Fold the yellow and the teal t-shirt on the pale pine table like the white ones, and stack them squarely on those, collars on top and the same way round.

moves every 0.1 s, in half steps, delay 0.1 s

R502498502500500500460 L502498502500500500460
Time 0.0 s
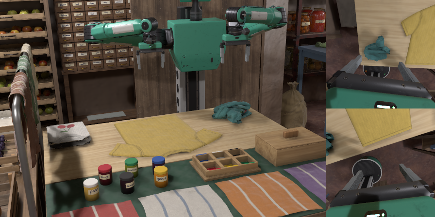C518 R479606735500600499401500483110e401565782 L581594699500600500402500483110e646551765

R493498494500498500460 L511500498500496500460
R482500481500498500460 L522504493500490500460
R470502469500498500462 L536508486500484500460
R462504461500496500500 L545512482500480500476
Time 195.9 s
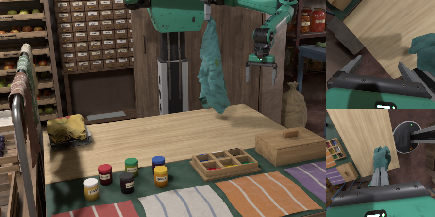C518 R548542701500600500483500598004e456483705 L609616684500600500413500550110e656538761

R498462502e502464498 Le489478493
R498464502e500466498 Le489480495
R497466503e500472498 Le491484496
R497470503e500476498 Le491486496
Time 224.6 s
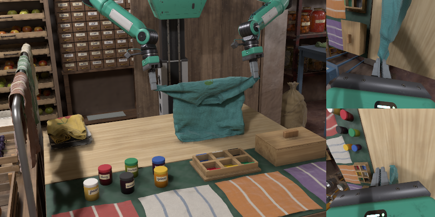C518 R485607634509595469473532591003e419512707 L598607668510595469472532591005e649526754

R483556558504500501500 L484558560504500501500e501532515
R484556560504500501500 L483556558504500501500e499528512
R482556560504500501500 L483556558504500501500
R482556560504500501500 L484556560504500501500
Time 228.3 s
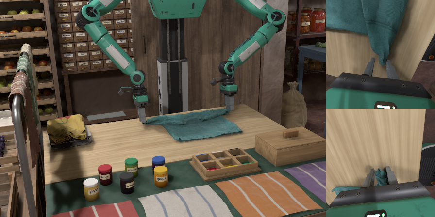C518 R467662690505598483472518594034e408538720 L581663724506598483472518594034e645556770

hold
hold
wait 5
R502498500
hold
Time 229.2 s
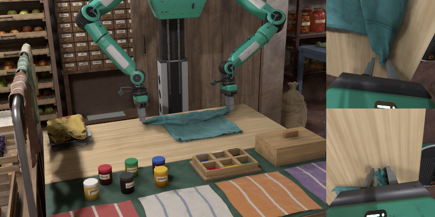C518 R468662690505598483472518594034e408538720 L581663724506598483472518594034e645556770

hold
hold
R487482505504500501500 L509480512502500502500
R477462509507500504500 L516462520505500503500
R480442506511500505500 L515444516509500504500
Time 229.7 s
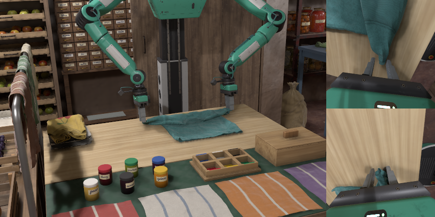C518 R466660690505599484472516595034e406535720 L583660726505599484471516594034e649554772

R493434503513500505500 L505434505513500505500e523458489
R509428490515500506500 L499428487516500504500e514456476
R520430482515500506500 L494430474516500504500e503460470
R530440476514500503500 L490440465514500503500
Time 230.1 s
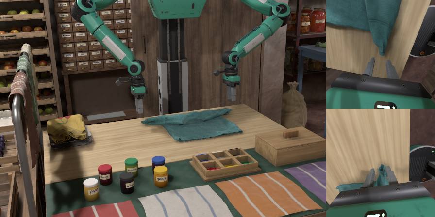C518 R466646689501600494471506596034e405525717 L583646725502600494471507596034e652545769

R532452478510500502500 L488452464510500502500
R523472489506500501500 L488472479506500501500
R509488498
hold
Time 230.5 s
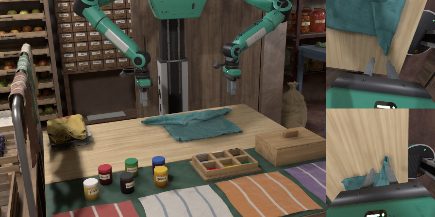C518 R471638686500600500471500596034e408522715 L581638719500600500471500596034e651542765

hold
L502498502
hold
hold
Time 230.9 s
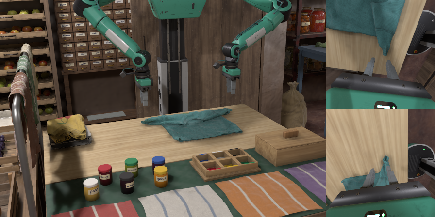C518 R471638686500600500471500596034e408522715 L581638719500600500471500596034e651542765

R500498502e503500495 Le501504496
Re503500495
hold
Re498508502 L500496500e502506498
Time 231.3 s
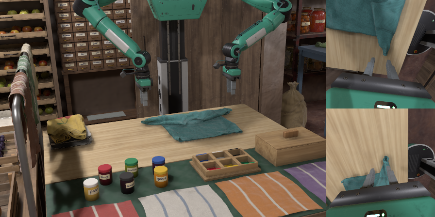C518 R471638686500600500471500596034e408522714 L581638719500600500471500596034e651543765

Re496512501 Le502512498
Re496512501 Le504514499
Re496510501 Le504512499
Re496512501 Le504512499
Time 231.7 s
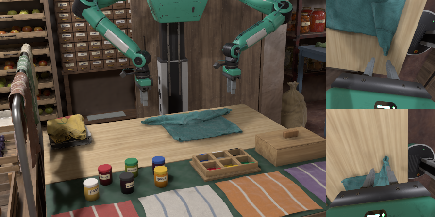C518 R471638686500600500471500596034e406524715 L581638719500600500471500596034e652545765

Re494514501 Le505514497
Re494514501 Le507516497
Re494516501 Le506518499
R500496502e493516503 Le506518499
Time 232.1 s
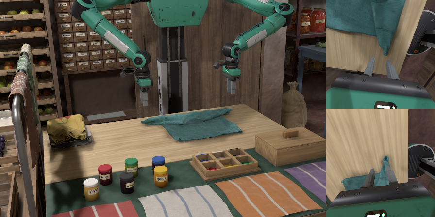C518 R471638686500600500471500596034e404527715 L581638719500600500471500596034e654548765

Re493518503 Le507518497
Re493520503 Le507520497
Re493520503 L500496500e506520499
Re493520503 Le506520499
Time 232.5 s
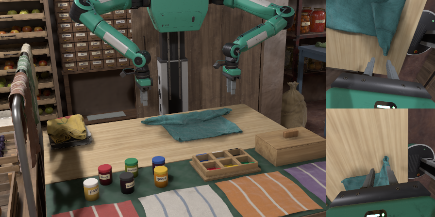C518 R471638686500600500471500596034e401530717 L581638719500600500471500596034e656552765

Re493520503 Le507520497
Re493524505 Le507524497
R500496500e493524505 Le506526499
Re493522505 Le506524499
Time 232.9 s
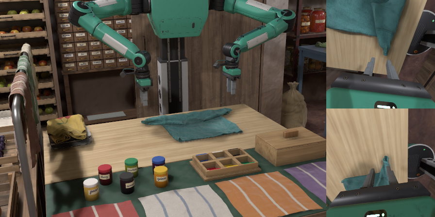C518 R471638686500600500471500596034e399535718 L581638719500600500471500596034e657557765

Re493524503 Le504522499
Re495522503 Le504520499
Re495520503 Le504520499
Re495522503 Le503520497
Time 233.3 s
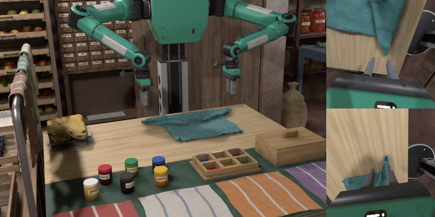C518 R471638686500600500471500596034e397539719 L581638719500600500471500596034e659561765

Re495524503 Le503522497
Re495524503 Le504524499
Re497524503 Le502524498
Re497524503 Le502522498
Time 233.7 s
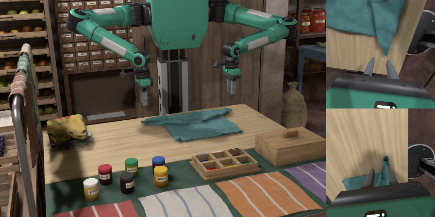C518 R471638686500600500471500596034e395543721 L581638719500600500471500596034e660566765

Re497522503 Le502520498
Re500520502 L500500500e503518497
R500500502e497524503 Le503522497
Re497528503 Le502526498
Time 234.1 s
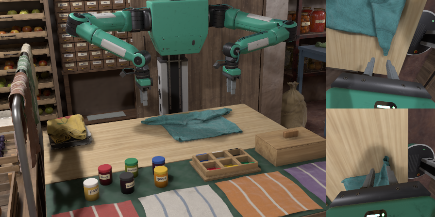C518 R471638686500600500471500596034e394546722 L581638719500600500471500596034e660569765

Re497526503 Le502522498
Re500522502 Le502520498
Re500522502 Le501520496
Re500524502 Le501524496
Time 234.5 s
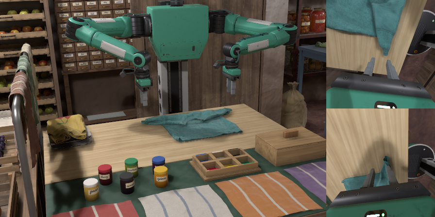C518 R471638686500600500471500596034e392552724 L581638719500600500471500596034e661575765

R500498500e499528504 Le500524498
Re500528502 Le501522496
Re500526502 Le503522497
Re500528502 L500498500e501526496
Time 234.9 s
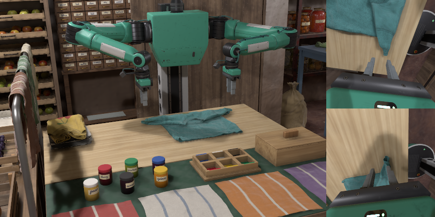C518 R471638686500600500471500596034e391557725 L581638719500600500471500596034e662578765

Re502526502 Le500524498
Re502526502 Le500522498
Re502526502 Le500522498
Re502526502 Le500522498
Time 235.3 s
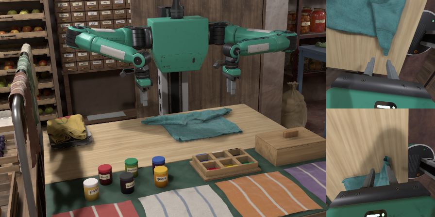C518 R471638686500600500471500596034e390563726 L581638719500600500471500596034e662584765

Re502528502 Le500524498
R500500502e504524501 L502500502e500522498
Re504518501 Le498516498
Re504516499 Le498514498
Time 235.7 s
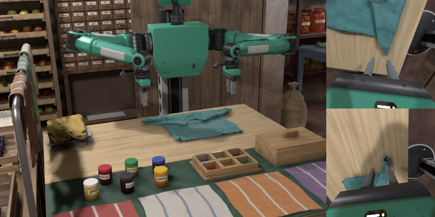C518 R471638686500600500471500596034e390568728 L581638719500600500471500596034e662588765

Re504516499 Le498514498
L500500500
Re502514498 Le498512498
Re503516497 Le498512498
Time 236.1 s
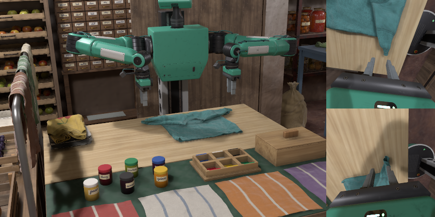C518 R471638686500600500471500596034e390570728 L581638719500600500471500596034e662590764

R502502502e505514497 Le498512498
Re507504497
hold
R500498502
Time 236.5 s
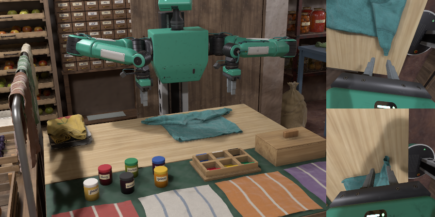C518 R471638686500600500471500596034e390572728 L581638719500600500471500596034e662591764

hold
hold
hold
R516500491500500502506 L495500485500500500506
R532500478 L492500465
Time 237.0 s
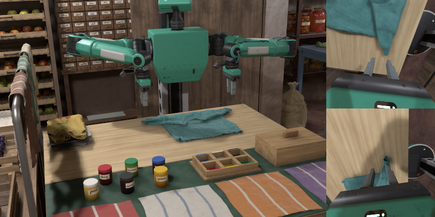C518 R471638686500600500471500596037e390572728 L581638719500600500471500596034e662591764

R544502467 L489502450
R551502464 L488504444
R556502461 L486504437500498500500
R559504456 L486506433
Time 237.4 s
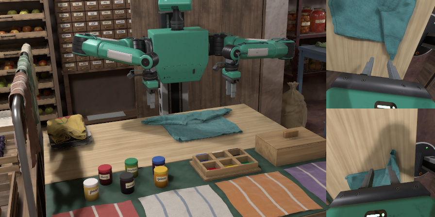C518 R482639677499600501471499596040e401571719 L578639706500600500471500596040e655592756

R561508450 L486508427
R561508448 L486512425e458500460
R561510446e572508461 L487512423
R560512444e578504462 L489512422
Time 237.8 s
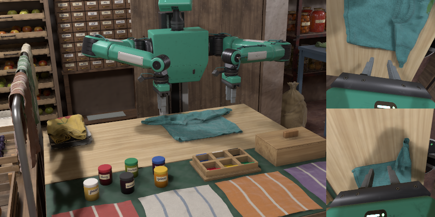C518 R494641668499600501471499596040e412572713 L576641692500600501471499596040e649593750

R556514443e575510466 L489516424
R554520445 L490522426
R547526447 L493526431
R544532451 L494530435
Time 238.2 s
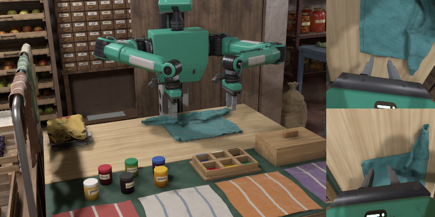C518 R505645656499600501471499596040e428574706 L574645675500600501471499596040e640594742

R537534455 L494534443
R532532460 L495532450
R526530465 L495528458
R523524470496500499500 L497522467
